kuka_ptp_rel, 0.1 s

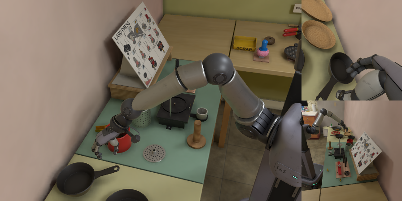R joints 158 17 -45 98 36 -19 -40, 444 -506 167, 4 -1 -100, 81 -59 4, 39, tips 12 14 105, 20 65 105, 5 65 105, -9 34 55. Torso joints 677. Base. Camera 798 57 943, -55 -53 -65, -66 75 -5

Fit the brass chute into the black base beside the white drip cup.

PTP_REL {A1 -1.12, A2 -0.45, A3 -1.46, A4 0.04, A5 1.23, A6 0.96, A7 2.53}
GRIP(38.4)
